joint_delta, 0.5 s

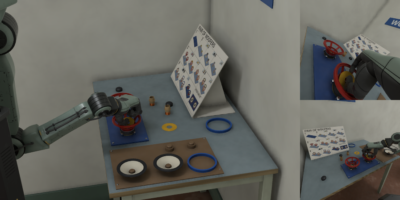R joints 55 -10 126 40 -73 -43, 442 -248 53, 35 -5 -94, 93 -14 35, 5, tips 22 39 128, 24 71 131, 8 53 80, -13 50 72. Torso joints 590. Base. Camera -947 -1022 999, 79 39 -48, 42 -91 -5

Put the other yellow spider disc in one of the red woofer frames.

R500500500500500500503t500498500i500503500m500500502r500500501 B500500500
